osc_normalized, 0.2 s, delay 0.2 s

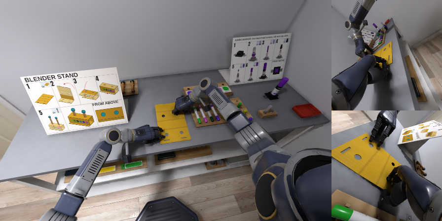R 575 -194 5, 11 0 -99, 4 100 0, 14, tips 17 27 108, 18 67 109, 6 43 74, -10 40 66, -21 39 59. L 437 -8 -5, 13 -25 -96, -20 94 -27, 0, tips 27 -76 98, 22 -109 123, 5 -40 64, -13 -113 120, -21 -38 54. Base. Head -11 51. Camera 106 -14 647, 62 -12 -78, -18 -98 0

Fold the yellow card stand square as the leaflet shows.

[0.000, 0.000, 0.000, 0.000, 0.000, 0.000, 1.00, 0.000, 0.019, -0.003, 0.004, -0.017, -0.002, 0.000, 0.000, -0.014, 0.000, 0.000, -0.010, 0.006, 0.000, -0.008, 0.000, 0.000, 0.000, 0.000, 0.000, 0.000, 1.00, 0.000, 0.000, 0.000, 0.000, 0.000, 0.000, 0.000, 0.000, 0.000, 0.000, 0.000, 0.000, 0.000, 0.000, 0.000, 0.000, 0.000, 0.000, 0.000, 0.000]
